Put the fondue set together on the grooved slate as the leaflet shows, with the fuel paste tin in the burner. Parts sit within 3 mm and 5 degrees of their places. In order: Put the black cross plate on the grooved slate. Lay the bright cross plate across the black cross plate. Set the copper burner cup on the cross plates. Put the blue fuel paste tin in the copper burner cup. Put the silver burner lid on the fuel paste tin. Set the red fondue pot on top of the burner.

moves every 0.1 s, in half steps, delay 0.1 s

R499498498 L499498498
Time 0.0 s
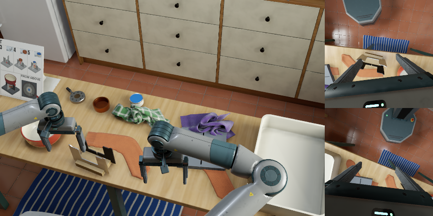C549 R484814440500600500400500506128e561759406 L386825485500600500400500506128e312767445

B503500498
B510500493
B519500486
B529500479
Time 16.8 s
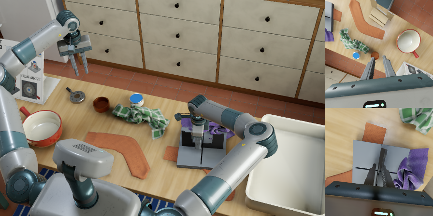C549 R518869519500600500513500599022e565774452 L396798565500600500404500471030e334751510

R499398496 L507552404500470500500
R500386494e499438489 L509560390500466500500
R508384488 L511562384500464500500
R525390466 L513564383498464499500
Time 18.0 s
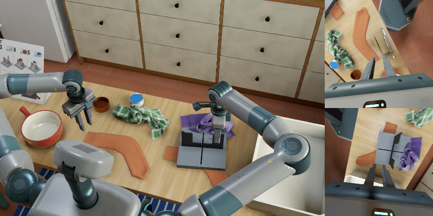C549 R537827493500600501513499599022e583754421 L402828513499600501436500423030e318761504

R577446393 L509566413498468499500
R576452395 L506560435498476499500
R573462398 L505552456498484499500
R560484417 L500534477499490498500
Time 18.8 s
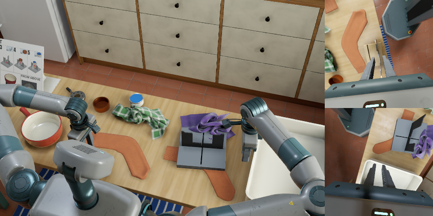C549 R559817465500600501513499599022e593759387 L404844496500600500457500410030e320767507

hold
hold
hold
hold
hold
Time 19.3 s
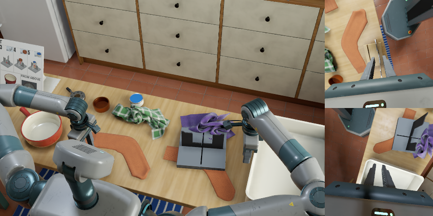C549 R559817464500600500513500599022e593759386 L404844496500600500456500410030e320767507

L496500499
hold
L496500499
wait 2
L500524500
L502552501
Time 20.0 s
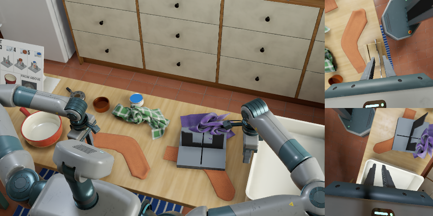C549 R559817464500600500513500599022e593759386 L403844496500600500456500410030e320767507

R496498499 L502584501500498500500e507548512
L502600501501498498500e509556511
L500600500
L501588498
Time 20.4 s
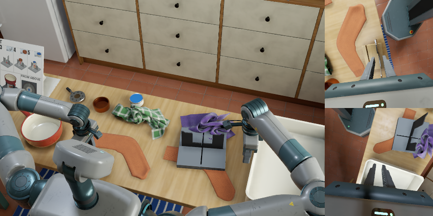C549 R559817464500600500513500599022e593759386 L404856496500600500457500410030e321774509

L501570498
L499552498
L499532498
hold
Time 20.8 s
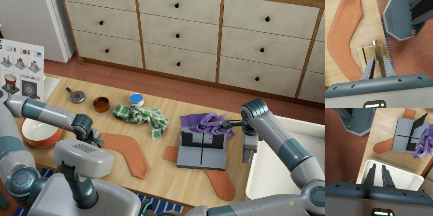C549 R559817464500600500513500599022e593758386 L404869496500600500457500410030e323782510

hold
L498500499
hold
L498498499500500500470
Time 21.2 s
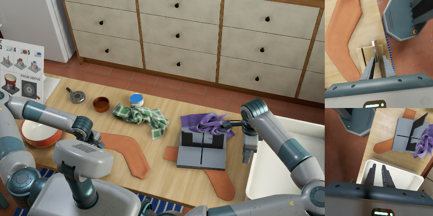C549 R559817464500600500513500599022e593758386 L404871496500600500457500410030e323784510

hold
hold
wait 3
L499478498
L501456498
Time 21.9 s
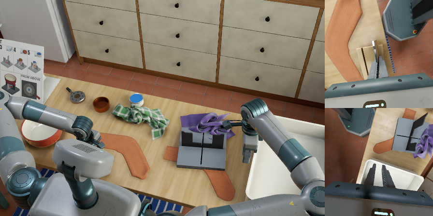C549 R559817464500600500513500599022e593758386 L404871496500600500457500410004e323784510

L508426500500508500500e510452503
L523406500500516500500e524440509
L548402506500524500500e548436520
R501498498 L574410509500530500500e578442531
